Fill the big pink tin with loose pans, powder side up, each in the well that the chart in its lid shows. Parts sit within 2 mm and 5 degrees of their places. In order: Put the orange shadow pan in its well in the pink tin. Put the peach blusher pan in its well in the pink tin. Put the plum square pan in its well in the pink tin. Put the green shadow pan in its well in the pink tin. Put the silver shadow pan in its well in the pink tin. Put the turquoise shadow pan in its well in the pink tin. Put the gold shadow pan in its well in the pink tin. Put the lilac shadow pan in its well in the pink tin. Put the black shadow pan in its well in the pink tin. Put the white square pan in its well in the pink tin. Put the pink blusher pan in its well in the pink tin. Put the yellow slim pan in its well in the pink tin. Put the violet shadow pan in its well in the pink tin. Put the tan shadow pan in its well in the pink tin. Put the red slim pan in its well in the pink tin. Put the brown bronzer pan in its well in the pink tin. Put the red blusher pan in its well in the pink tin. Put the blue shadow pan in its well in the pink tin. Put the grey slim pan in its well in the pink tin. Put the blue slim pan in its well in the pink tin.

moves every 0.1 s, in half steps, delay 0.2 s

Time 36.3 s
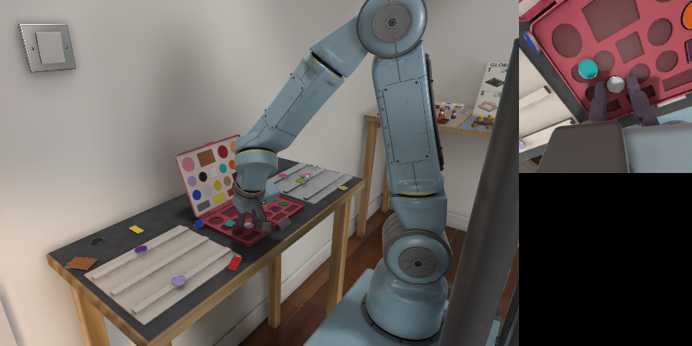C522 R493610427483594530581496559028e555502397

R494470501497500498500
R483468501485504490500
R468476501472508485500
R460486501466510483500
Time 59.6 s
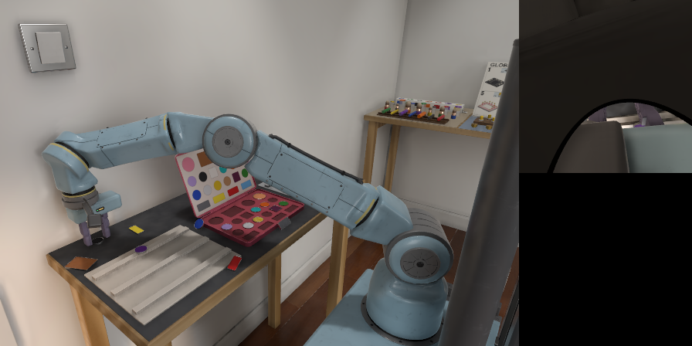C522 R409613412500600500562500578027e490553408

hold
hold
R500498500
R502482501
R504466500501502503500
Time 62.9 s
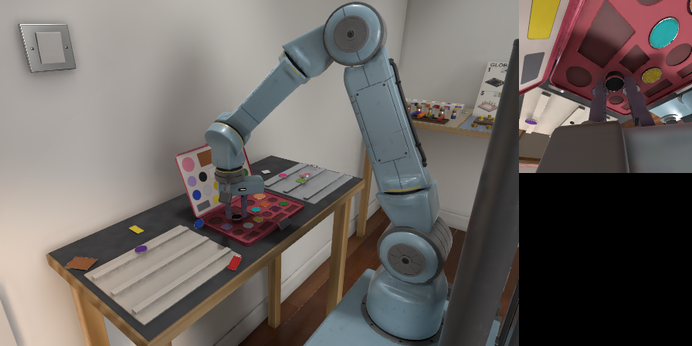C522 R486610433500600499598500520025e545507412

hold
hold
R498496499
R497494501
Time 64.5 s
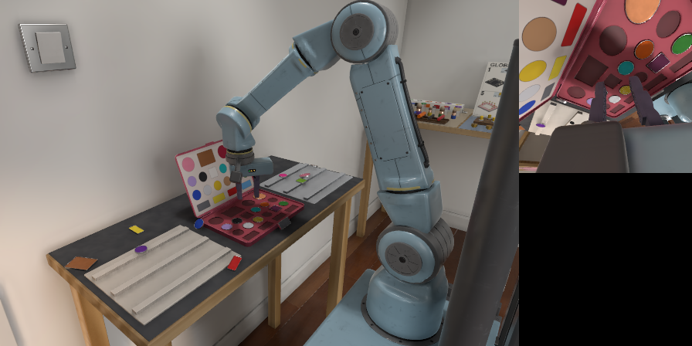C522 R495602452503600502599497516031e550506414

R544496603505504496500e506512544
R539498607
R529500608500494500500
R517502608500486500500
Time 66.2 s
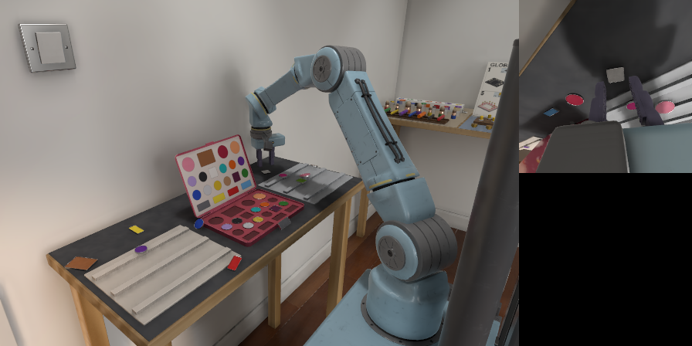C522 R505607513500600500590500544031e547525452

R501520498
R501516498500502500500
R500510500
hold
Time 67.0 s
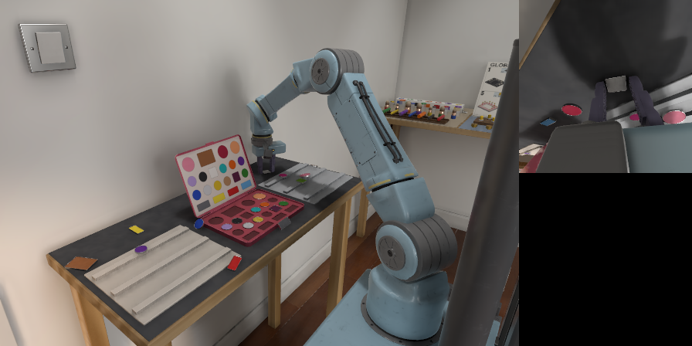C522 R505613513500600500591500541031e547526453

hold
R500500500500500500496
hold
R500496500
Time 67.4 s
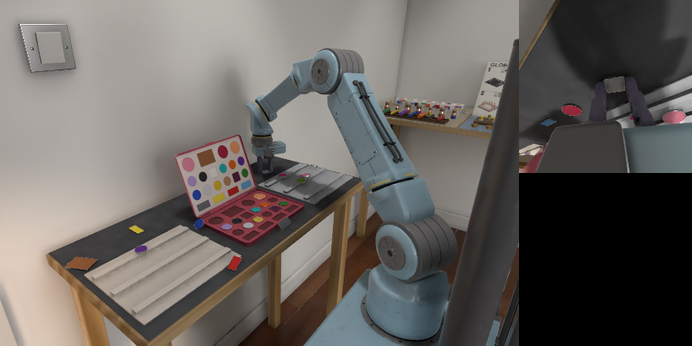C522 R505613513500600500591500541026e547526453

R501482498
R501466491500498500500
R502462466499488502500
R503468436495480504500
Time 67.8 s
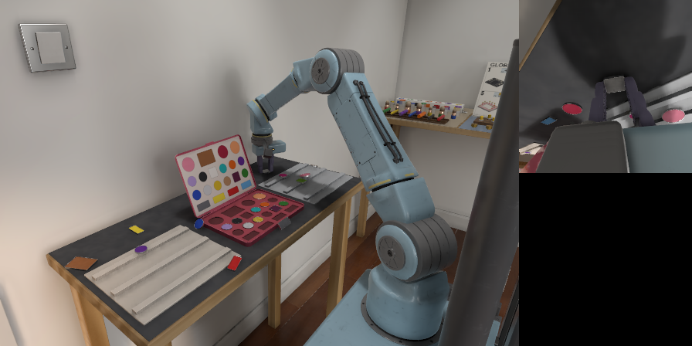C522 R505610513500600500591500541025e548525451

R504478411494474506500
R504488399494470506500
R505492394494470506500
R503492393494470506500
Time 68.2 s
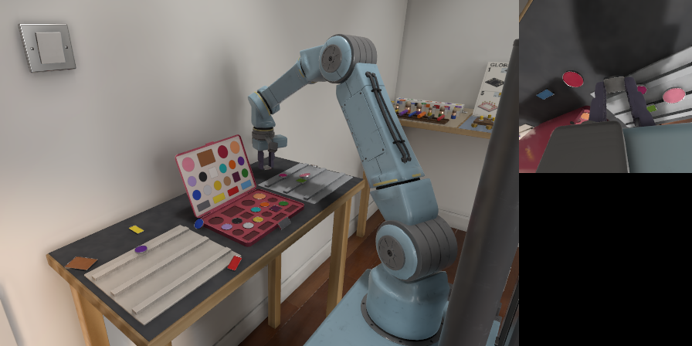C522 R506604498497600497584505555025e553516441

R496492394497474505500
R489494397498478503500
R480494396502482501500
R474494399504486498500
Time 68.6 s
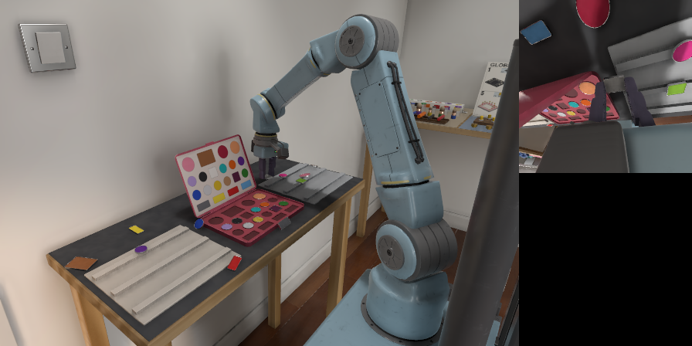C522 R505603475494600493570509570025e558508428

R466492401506492494500
R462494406506494494500
R464496411506496494500
R470500420506496494500
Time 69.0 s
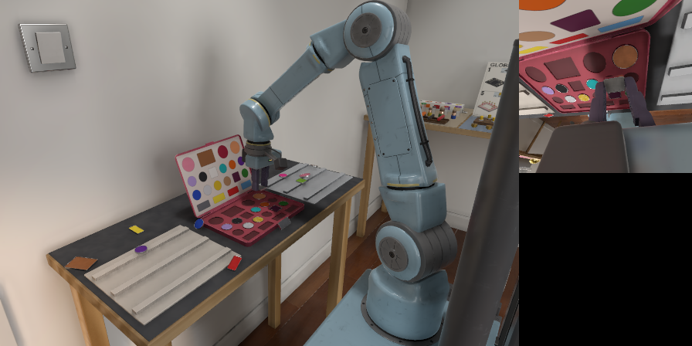C522 R499601453497600496564505577025e556505416

R477512446505498496500
R488524471
R495520490500500500500
hold
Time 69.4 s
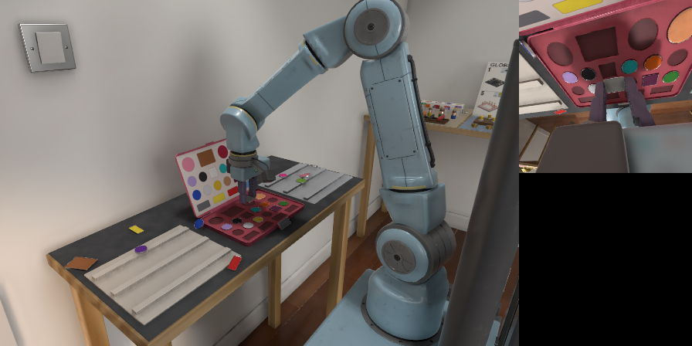C522 R493603439500600500562500578025e553504413

R500500500
hold
R500502500
R500512500e499504513
R500522500497498501500e493506519
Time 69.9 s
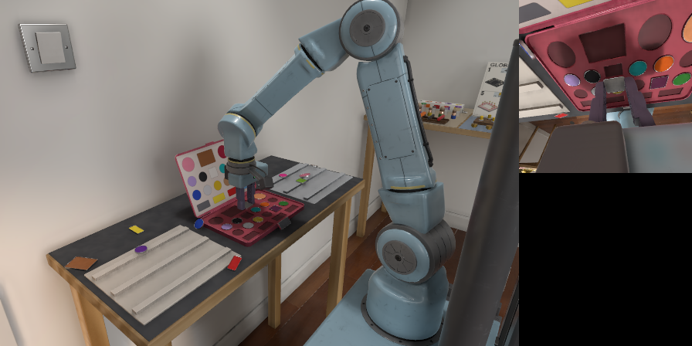C522 R493605438500600500562500578025e553505413

R502524501e490506515
R500520500
R500516500
R500510500500500500510
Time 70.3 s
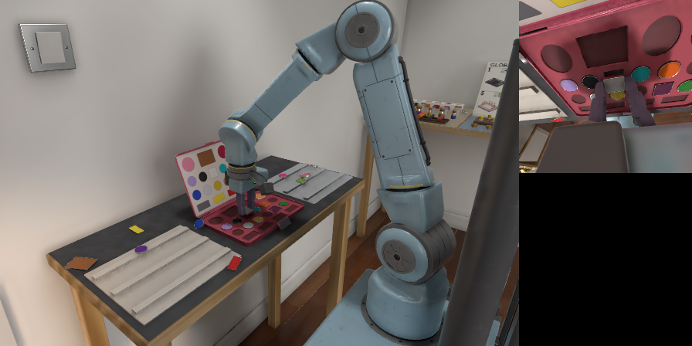C522 R493609438500600499562501579025e551506416

R500504500500500500503
hold
R500498500
R500494500
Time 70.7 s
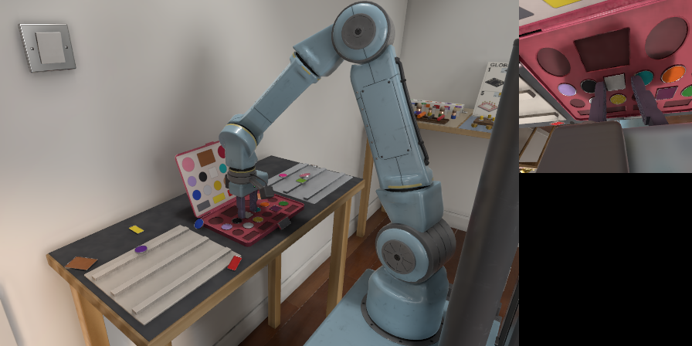C522 R493611438500600499562501579028e551506417

hold
hold
hold
R500482500500500500513
R504464505
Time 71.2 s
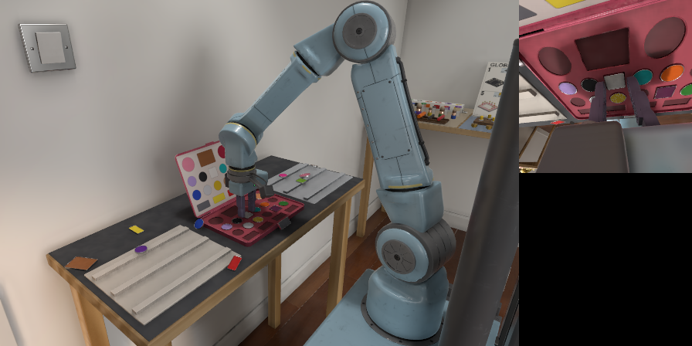C522 R493610438500600499562501579028e551506416

R520462529499500497500
R535472553497500493500
R547484572495500492500
R554494579495500492500
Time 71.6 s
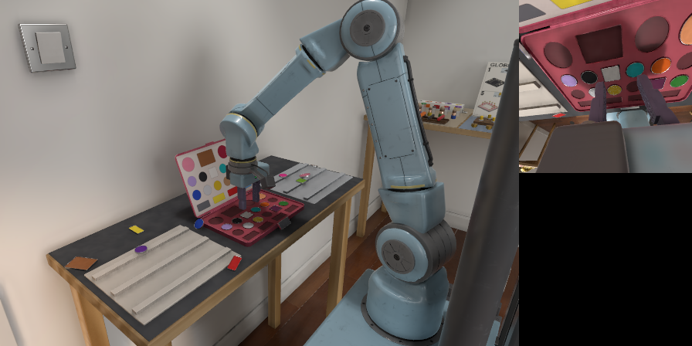C522 R496604442501600498562501579041e555505415

R557498586495500492500
R556498584495500492500
R555498582495500492500
R557498583495500492500
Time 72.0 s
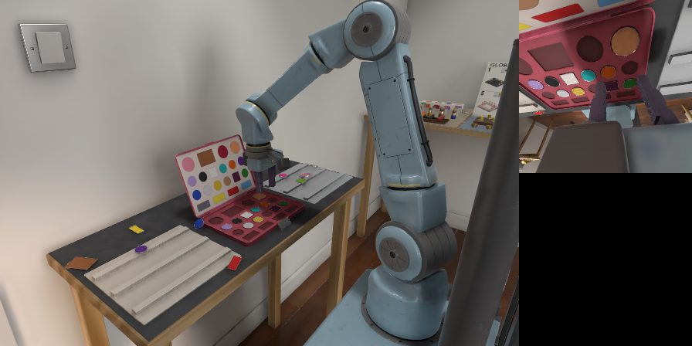C522 R507602459507600494562500579041e558506421

R557498586495500492500
R556500584495500492500
R557498583495500492500
R557498583495500492500e512522552
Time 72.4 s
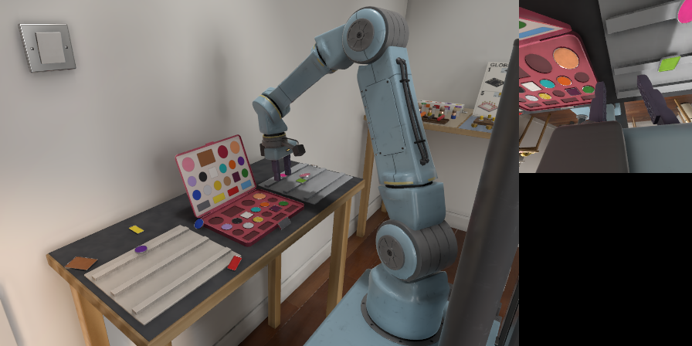C522 R520601477512599490562500579041e559509430

R551500577497500493500
R546504566497500493500
R533516545
R517524522499500497500
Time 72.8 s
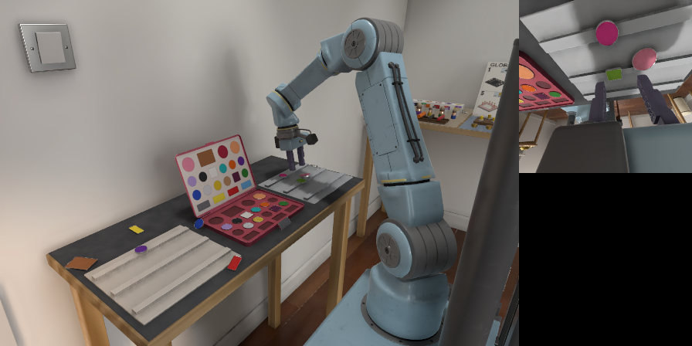C522 R532601494517598487562499579041e561514441

R506516509
R501506503
hold
hold
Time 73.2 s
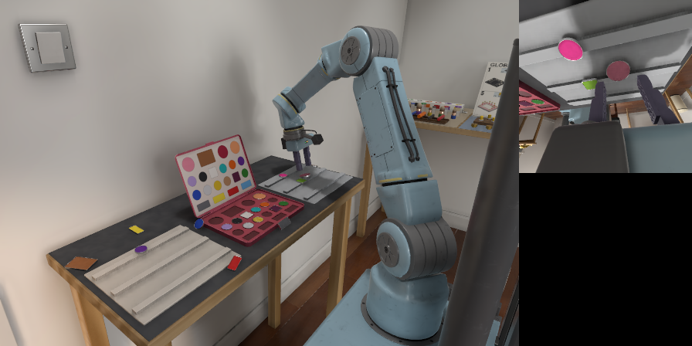C522 R535605499519597486562499579041e561516444

R501512498498500499500
R504524498497502498500
R503526499
R503520499
